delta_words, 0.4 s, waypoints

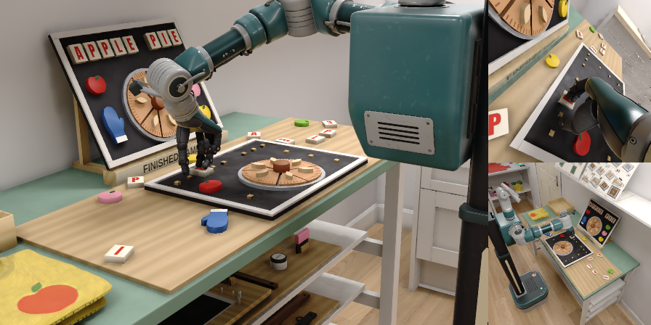R -116 432 1337, -5 100 -6, 53 7 84, 42, tips 15 17 124, 23 75 124, 6 75 124, -10 40 66, -21 39 60. Base. Camera 480, -1 30 95, 100 2 0

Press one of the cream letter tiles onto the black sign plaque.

R left 1 up 3 away 1 tipnear 1 ccw 1 open 1t500500500i501502502m500501501r500501500l500499499 B500500500
